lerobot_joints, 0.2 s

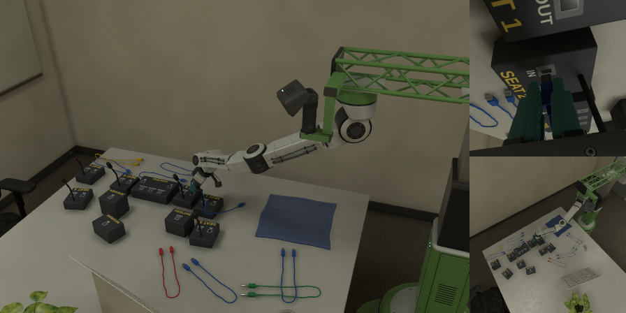R joints -21 64 90 42 -54 -42 -33, 1036 -68 87, 53 -2 -85, 3 100 0, 14. Torso joints 528. Base. Camera 149 1478 1314, 34 -79 -51, -92 -38 -3
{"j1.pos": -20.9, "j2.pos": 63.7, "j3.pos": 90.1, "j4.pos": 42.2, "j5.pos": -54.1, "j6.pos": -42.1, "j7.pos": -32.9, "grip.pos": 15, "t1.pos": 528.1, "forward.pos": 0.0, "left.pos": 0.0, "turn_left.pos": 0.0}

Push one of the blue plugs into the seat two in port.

{"j1.pos": -20.2, "j2.pos": 63.1, "j3.pos": 89.7, "j4.pos": 40.6, "j5.pos": -54.1, "j6.pos": -41.1, "j7.pos": -32.2, "grip.pos": 0, "t1.pos": 528.1, "forward.pos": 0.0, "left.pos": 0.0, "turn_left.pos": 0.0}
